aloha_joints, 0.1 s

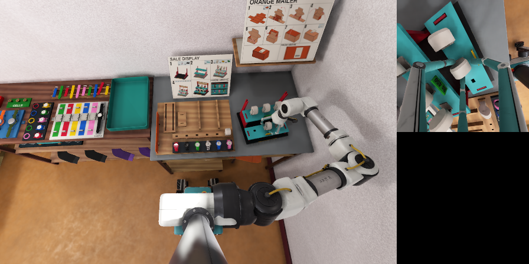R joints 68 77 -87 89 -95 67 62, 473 -462 91, 6 1 -100, -66 75 -3, 47, tips 0 -30 200, 26 15 200, -26 14 199. Torso joints 457. Base. Camera 34 -13 1156, 36 0 -93, -2 -100 -1
[1.182, 1.337, -1.515, 1.553, -1.667, 1.178, 1.085, 0.27, 0.000, -0.030, 0.200, 0.026, 0.015, 0.200, -0.026, 0.014, 0.199, 0.457, 0.000, 0.000, 0.000]

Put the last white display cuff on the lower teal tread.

[1.189, 1.344, -1.511, 1.562, -1.666, 1.189, 1.086, 0.27, 0.000, -0.030, 0.200, 0.026, 0.015, 0.200, -0.026, 0.015, 0.199, 0.457, 0.000, 0.000, 0.000]
